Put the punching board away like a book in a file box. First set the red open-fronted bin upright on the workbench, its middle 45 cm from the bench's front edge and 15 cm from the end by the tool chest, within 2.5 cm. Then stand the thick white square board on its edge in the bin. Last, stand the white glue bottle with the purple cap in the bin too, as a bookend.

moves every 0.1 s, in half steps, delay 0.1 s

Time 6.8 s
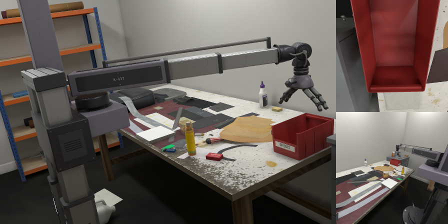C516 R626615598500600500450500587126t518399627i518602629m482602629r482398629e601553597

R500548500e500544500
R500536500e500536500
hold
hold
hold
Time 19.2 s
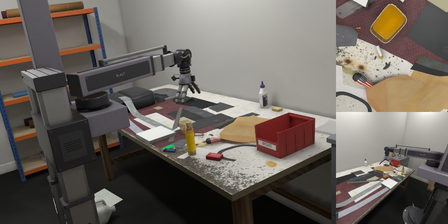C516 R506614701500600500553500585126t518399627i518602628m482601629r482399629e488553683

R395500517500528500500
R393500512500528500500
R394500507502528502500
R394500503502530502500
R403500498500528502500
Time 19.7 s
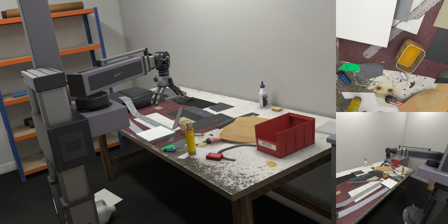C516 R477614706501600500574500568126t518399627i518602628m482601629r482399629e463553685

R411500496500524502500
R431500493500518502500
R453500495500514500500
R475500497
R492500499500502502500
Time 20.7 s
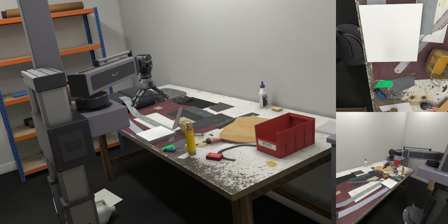C516 R455615705500600500586500550126t518399627i518602628m482601629r482399629e444553682

R500538500e500538500
R500550500e500544500
R500558500e500544500
R500558500e500544500
R500556500e500544500
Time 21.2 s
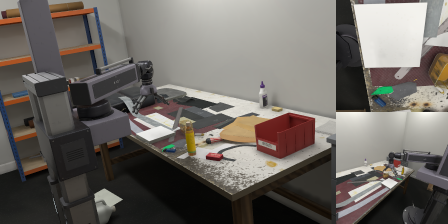C516 R455624705500600500586500551126t518399627i518602628m482601629r482399629e444563682

R500558500e500544500
R500558500e500544500
R500558500e500544500
R500558500e500544500
R500558500e500544500
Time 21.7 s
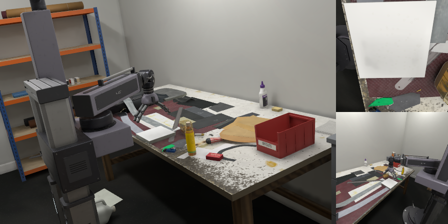C516 R455637705500600500586500551126t518399627i518602628m482601629r482399629e444575682

R500556500e500542500
R500556500e500544500
R500546500e500544500
R500532500e500532500
R500514500e500514500
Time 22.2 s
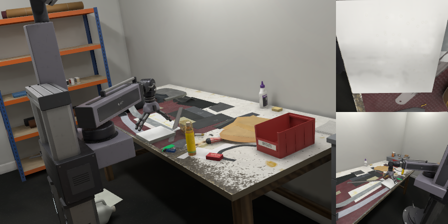C516 R455650705500600500586500551126t518399627i518602628m482601629r482399629e444588682

hold
hold
hold
R500510500e500510500
R500526500e500526500
R500540500e500538500
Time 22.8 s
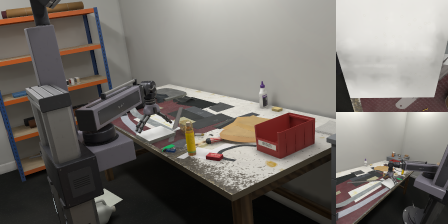C516 R455652705500600500586500551126t518399627i518602628m482601629r482399629e444590682

R500544500e500544500
R500536500e500536500
R500520500e500520500
hold
hold
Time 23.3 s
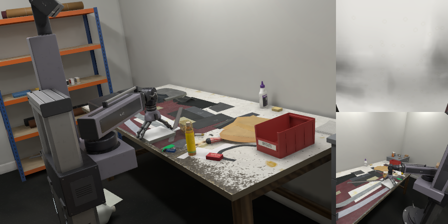C516 R455661705500600500586500551126t518399627i518602628m482601629r482399629e444600682

R504498498
R508498495t500503502i500497502m500497502r500503502
Rt500509507i500490506m500490506r500510506
Rt500512509i500487508m500487508r500513508
Rt500512509i500487508m500487508r500502501
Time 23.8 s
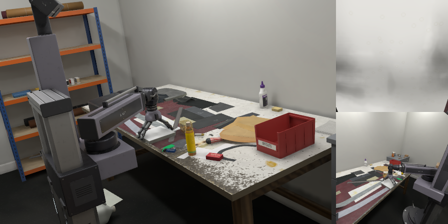C516 R455661704500600500586500550126t518403630i518598631m482597632r482402632e445599681

Rt500498498i500488508m500499500r500497498
Rt500508504i500488507m500487507r500514508
Rt500520509i500473511m500471512r500533514
Rt500530513i500458513m500457514r500548516
hold
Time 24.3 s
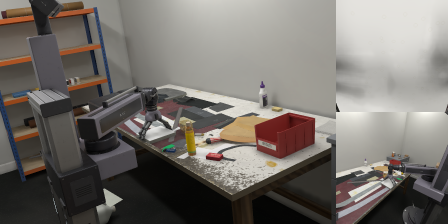C516 R456661704500600500586500551126t518407633i518591636m482591636r482407634e445599681

Rm500457514
hold
hold
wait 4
R500496500
R500484500e498484500
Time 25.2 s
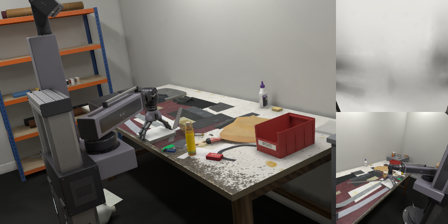C516 R455661704500600500586500551126t518408634i518590636m482590636r482408635e445599681

R500470500e498470500
R500462500e498464500
R500468500e498472500
Re498488500
hold
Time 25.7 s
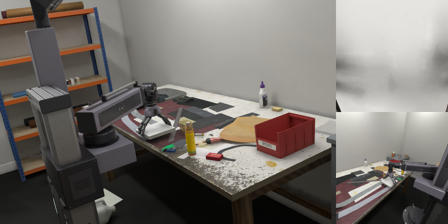C516 R456654704500600500586500551126t518409635i518590636m482590636r482408635e445592681

R500500500
hold
hold
R500500500504500502500
R502500502509498505500
R505498508511498509500t500528511i500460512m500457513r500546514
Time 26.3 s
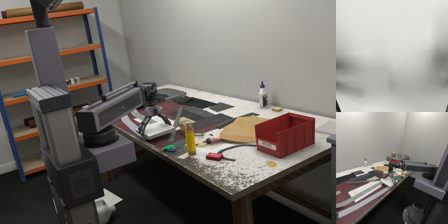C516 R456654704499600502586500551126t518409635i518590636m482590636r482408635e445592681

R505498510511498507500
R510496515515496510500
R512492521524496516500
R515486525528494519500
R512482521528494517500
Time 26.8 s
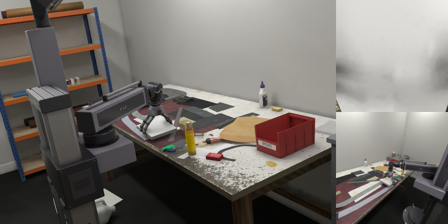C516 R458652709487598518584501554126t518409635i518590636m482590636r482408635e452592677

R507486511517498510500
R502494504
hold
hold
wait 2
R500496502504498504500
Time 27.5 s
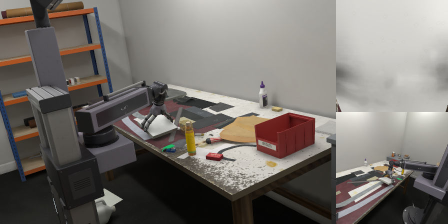C516 R459650712481594528583501555126t518409635i518590636m482590636r482408635e457592674

R502492504509498507500
R505486508513498511500
R505482510518498514500
R503472510522496520500
R503464510526494521500
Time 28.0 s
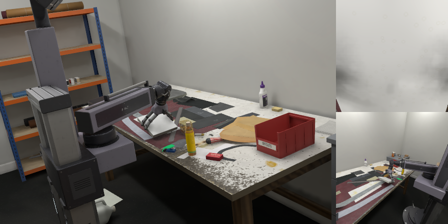C516 R459646714471588538582502557126t518409635i518590636m482590636r482408635e461592671

R503456508529494523500
R501454506529496523500
R500450504529496523500i500461513m500456514
R498446502527496523500
R496444502527496523500
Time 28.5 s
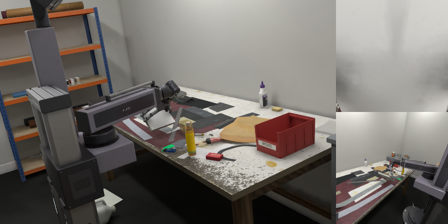C516 R459634716452567557578503562126t518409635i518590636m482590636r482408635e470592664

R492440501529494523500
R492436501529494523500
R492434499527494523500
R490432499527496523500
R488430499529496523500
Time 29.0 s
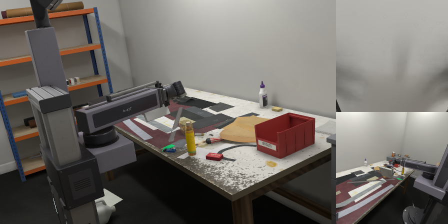C516 R457616717438539568574503567126t518409635i518590636m482590636r482408635e476592659

R488428497529494523500
R488428497529494523500
R488436499524496521500
R490446499520496518500
R492458499516498514500
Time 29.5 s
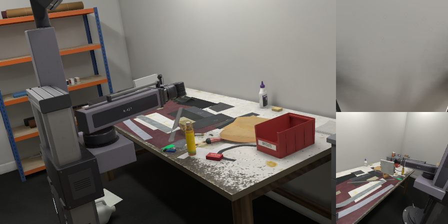C516 R453598717430509571571501570126t518409635i518590636m482590636r482408635e477592657

R496472498511498509500
R496484498507498505500
hold
R500498500
hold
hold
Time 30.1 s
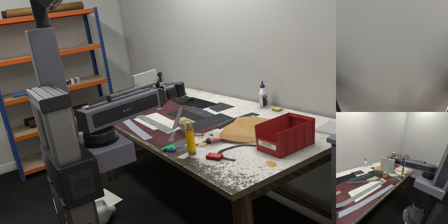C516 R452592717429500570570500571126t518409635i518590636m482590636r482408635e477592657

R500506498e498508498
R500516498t501527511i499462513m499455514r499547515e498518498
R500526500e498530500
R500536500e498536500
R500548500e498542500
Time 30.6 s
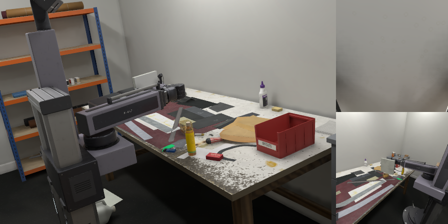C516 R452595717429500570570500571126t518409635i518590636m482590636r482408635e477595657

R500556500e498544498
R500552500e498544500
R500552500e498544498
R500548500e498544498
R500546498e498542498
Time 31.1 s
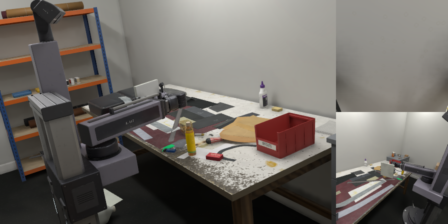C516 R452609717429501570570500571126t518409635i518590636m482590636r482408635e477608657

R500548498e498542498
R498548500e498544498
R498548500e498544500
R500550500e500544498
R502548500e500544498
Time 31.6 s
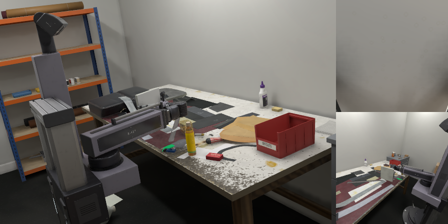C516 R452621717429501570570500571126t518409635i518590636m482590636r482408635e477620657

R500548500e500542498
R500548500e498542498
R500548500e498544498
R500546500e498544498
R500542498e498544498
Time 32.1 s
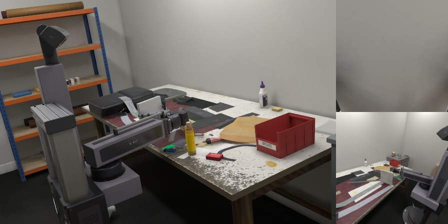C516 R452634717429501570570500571126t518409635i518590636m482590636r482408635e477633657

R500534498e498542498
R500522500e498526498
Re498512500
hold
hold
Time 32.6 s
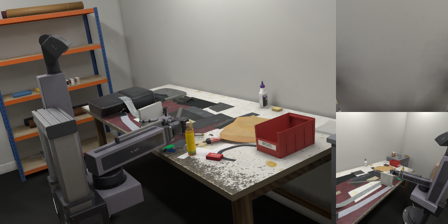C516 R452641717429500570570500571126t519409635i518590636m482590636r482408635e477641657

hold
Rm500454514
Rt500520509i500473511m500464513r500537514
Rt500515507i500481509m500473511r500528512
R500502500t500509505i500488506m500482509r500519509
Rt500503502i500496503m500494504r500506504
Rt501500500i500499500m500499500r500499500
R498500500t500497497i500503498m500504497r500495497
Rt500494495i500507496m500508495r500492495
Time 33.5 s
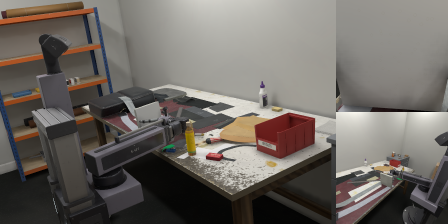C516 R452641717429500570570500571126t519410635i518588637m482588637r482410637e477641657

Rt499491493i500512493m500513493r500489493
Rt500492494i500511494m500511494
Rr500494496
hold
hold
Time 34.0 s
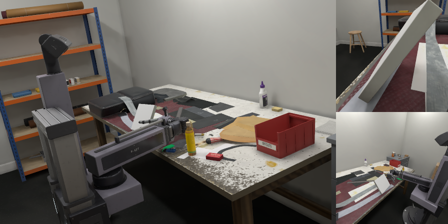C516 R452641717429500570570500571126t519399627i518603629m482602629r482398629e477641657

R502500498
R511500489
R520500482i500499500
R515500486
hold
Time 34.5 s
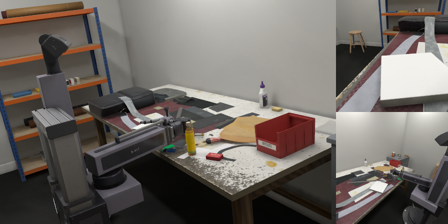C516 R455641714429500570570500571126t519399627i518602629m482602629r482398629e479641655

hold
hold
R500498500
R500492500e500492498
R500480500e500480498
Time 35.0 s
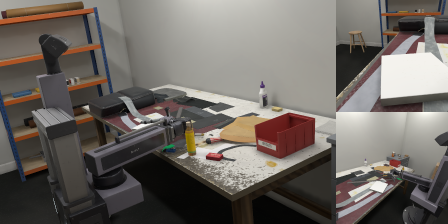C516 R455641714429500570570500571126t519399627i518601629m482602629r482398629e479641655

R500468500e500466498
R500458500e500462498
R500450500e500456498
R500442500e500456498
R500444500e500456498
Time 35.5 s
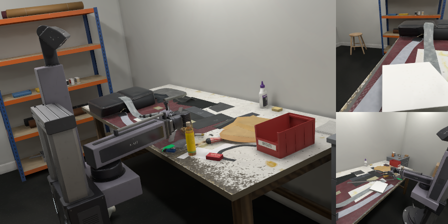C516 R455630714429499570570500571126t519399627i518601629m482602629r482398629e479632655

R500450500e500456498
R500452500e500456498
R500452500e500458498
R500452500e500458498
R500452500e500456498
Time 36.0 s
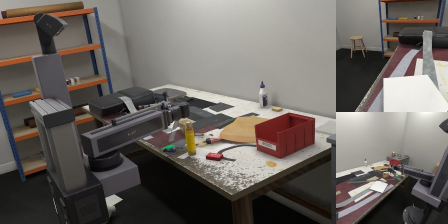C516 R455617714429498570570500571126t519399627i518601629m482602629r482398629e479620655

R500450500e500456498
R500450500e500456498
R500450500e500456498
R500454500e500456498
R500450500e500456498
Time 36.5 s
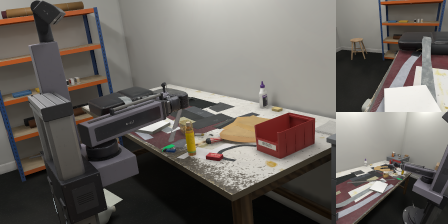C516 R455605714429498570570500571126t519399627i518601629m482602629r482398629e479607655

R500450500e500456498
R500450500e500456498
R500452500e500456498
R500458500e500456498
R500466500e500460498
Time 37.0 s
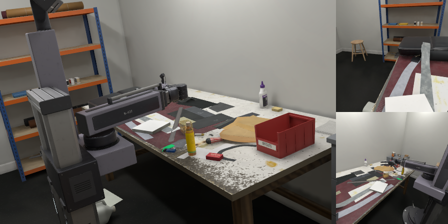C516 R455593714429498570570500571126t519399627i518601629m482602629r482398629e479595655

R500478500e500474498
R500490500e500490498
R500498500
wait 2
R493512509496500496500
R484526520491500491500
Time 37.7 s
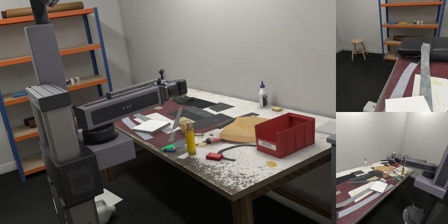C516 R455589714429500570570500571126t519399627i518601629m482602629r482398629e479589655

R477544531486500483500
R474556535484498480500
R470564539479498476500
R468570542475498473500
R472572539475500471500
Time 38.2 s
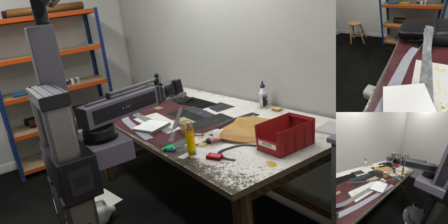C516 R449601722429520568569499572126t519399627i518601629m482602629r482398629e474589662

R478570537477500472500
R479570532475498473500
R483568530475498473500
R487562528477498472500
R491562525477498472500
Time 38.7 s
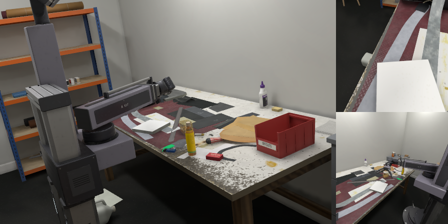C516 R443621731438553558568498574126t519399627i518601629m482602629r482398629e466588676

R492560523475498473500
R496554521475500473500
R498548518477500472500
R500546516475498473500
R503542514475498473500
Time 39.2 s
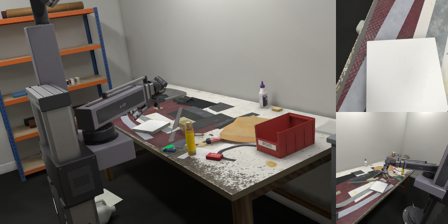C516 R441637737454578543566498575126t519399627i518601629m482602629r482398629e457589689

R505538513475498473500
R505532512475498473500
R507528511477498472500
R511524509477498472500
R511520509475498473500
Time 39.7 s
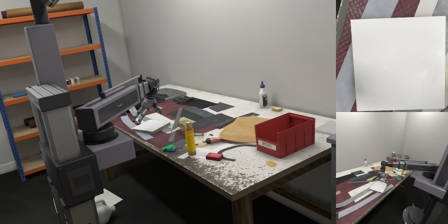C516 R443647740476594522564499577126t519399627i518601629m482602629r482398629e449589703

R511514509477498474500
R511506507482498478500
R509502505486500483500
R506502503489500487500
R502502502493500493500
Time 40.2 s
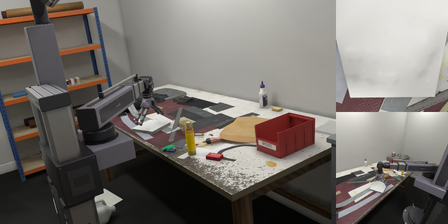C516 R447650741497600503563500578126t519399627i518601629m482602629r482398629e442589716

hold
hold
R500504500
R500518500e500518500
R500534500e500534500
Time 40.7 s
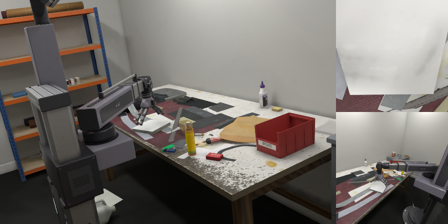C516 R447651742500600500563500578126t519399627i518601629m482602629r482398629e440589717

R500546500e500542502
R500546500e500544502
R500536500e500536502
hold
R500502500
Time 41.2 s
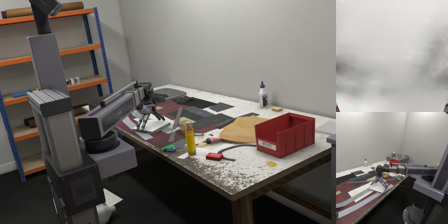C516 R447661742500600500563500578126t519399627i518601629m482602629r482398629e440599717

hold
hold
R500500502
Rt500503503i500497502m500497502r500503502
Rt500509508i500490506m500490506r500510506
